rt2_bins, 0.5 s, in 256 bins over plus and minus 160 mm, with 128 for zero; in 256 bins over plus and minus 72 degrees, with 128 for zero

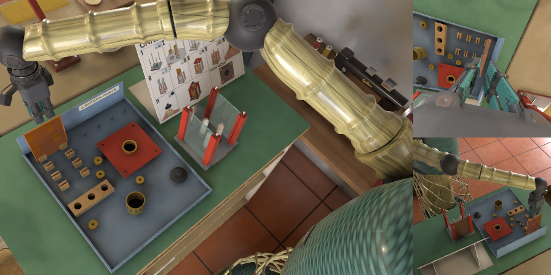R 911 143 236, 0 0 -100, 98 -21 0, 18. Base. Camera 356 394 1056, 19 -50 -85, -79 -59 17

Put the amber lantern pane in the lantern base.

0 132 133 117 128 128 130 214 128 128 128
